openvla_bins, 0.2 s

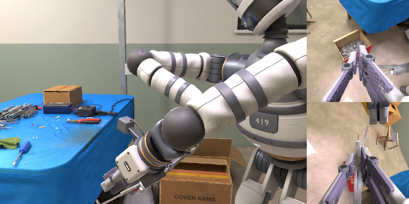R 5 173 661, -63 68 -36, -77 -60 21, 12. L -89 169 563, -59 55 59, 62 -16 77, 2. Camera 415, 0 -98 -22

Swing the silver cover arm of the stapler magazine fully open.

119 126 136 126 139 129 0 144 101 115 130 120 126 13
